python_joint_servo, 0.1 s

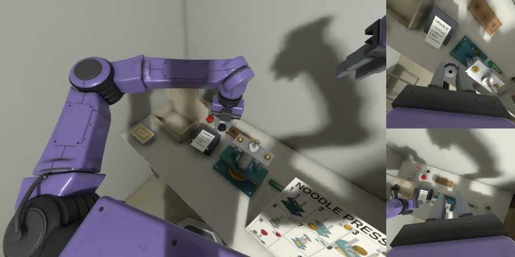R joints 156 46 63 99 85 101 10, 500 -199 530, 50 5 -86, 11 -99 0, 28. L joints 109 24 82 95 74 107 42, 474 34 275, 0 0 -100, 11 -99 0, 29. Torso joints 744. Base. Camera 121 25 693, 58 20 -79, 33 -94 0
right.servo_j([2.715, 0.797, 1.093, 1.728, 1.477, 1.761, 0.166])
right.gripper.move(0.028)
left.servo_j([1.907, 0.422, 1.423, 1.666, 1.284, 1.867, 0.730])
left.gripper.move(0.029)
torso.move(0.744)
base.move(0.000, 0.000, 0.000)

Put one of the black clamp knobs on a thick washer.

left.servo_j([1.912, 0.251, 1.454, 1.525, 1.303, 1.884, 0.767])
left.gripper.move(0.019)
